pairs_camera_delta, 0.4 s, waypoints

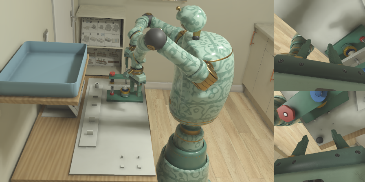R -23 -144 1840, -7 86 50, -98 -16 15, 68. L -8 6 1640, -6 86 50, -58 -44 69, 48. Base. Camera 964, 7 -87 -50

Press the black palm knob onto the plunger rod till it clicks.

R: position x=+40 y=+21 z=+125 rotation rx=-0.3 ry=+0.0 rz=+0.0 | L: position x=+0 y=+0 z=+0 rotation rx=-0.1 ry=+0.0 rz=+0.0 | base forward=+0 left=+0 turn_left=+0.0
